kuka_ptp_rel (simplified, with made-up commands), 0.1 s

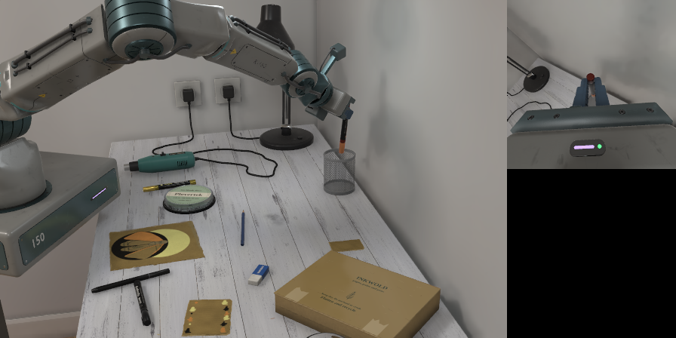R joints 9 60 59 93 -25 8 -21, 610 435 202, 26 79 -56, 88 -43 -20, 11. Torso joints 426. Camera 884 -868 634, -32 86 -39, 94 33 -5

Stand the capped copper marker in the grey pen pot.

PTP_REL {A1 -0.69, A2 1.34, A3 -0.99, A4 -0.04, A5 -0.40, A6 -1.37, A7 -0.43}
GRIP(0.0)
